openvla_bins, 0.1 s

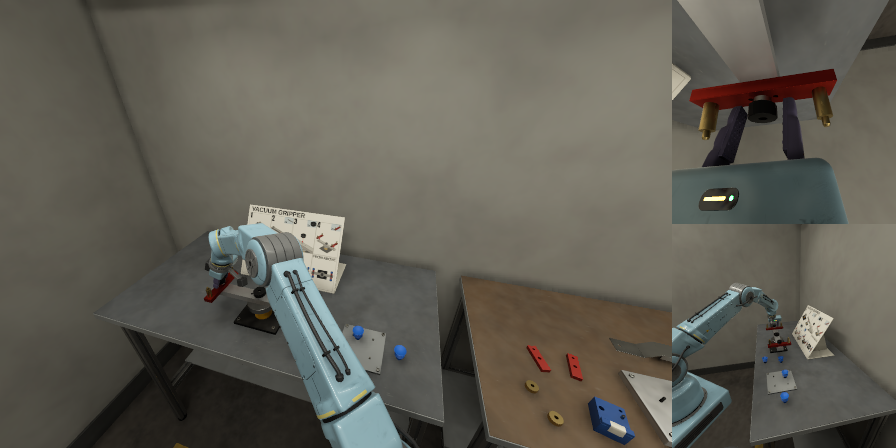R -405 204 887, -36 77 52, -20 49 -85, 44. Base. Camera 747, 0 -87 -50

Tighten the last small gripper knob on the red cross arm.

130 128 128 128 102 113 156 128 128 128
